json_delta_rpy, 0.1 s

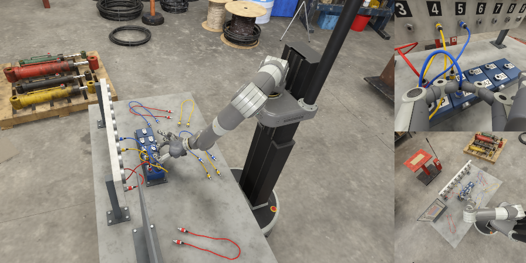R 621 -38 941, 76 -41 -50, -47 -88 0, 3, tips 0 -15 158, 30 123 158, 0 11 160, -30 124 157. Base. Camera 836 868 1989, -32 -65 -69, -93 37 8

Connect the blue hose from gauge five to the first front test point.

{"arm": {"grip": 0.00, "thumb": {"thumb_x": 0.0, "thumb_y": 3.1, "thumb_z": -2.3}, "index": {"index_x": 0.0, "index_y": -2.5, "index_z": 2.0}, "middle": {"middle_x": 0.0, "middle_y": -4.3, "middle_z": -3.7}, "ring": {"ring_x": 0.0, "ring_y": -2.3, "ring_z": 1.7}}}
